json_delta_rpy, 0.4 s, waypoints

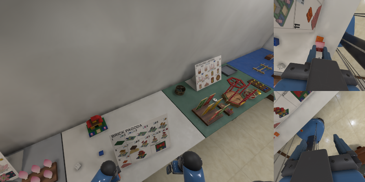R 231 -221 218, 0 0 -100, -3 -100 0, 94. L 227 137 77, 0 -1 -100, -85 -53 1, 24. Base. Camera 109 1 991, 68 0 -73, 0 -100 0

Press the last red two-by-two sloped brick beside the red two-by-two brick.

{"right": {"position": {"x": 0.3, "y": -0.1, "z": -0.2}}, "left": {"position": {"x": 66.2, "y": 75.6, "z": 23.7}, "rotation": {"roll": 0.5, "pitch": -0.1, "yaw": 39.9}, "grip": 0.00}}
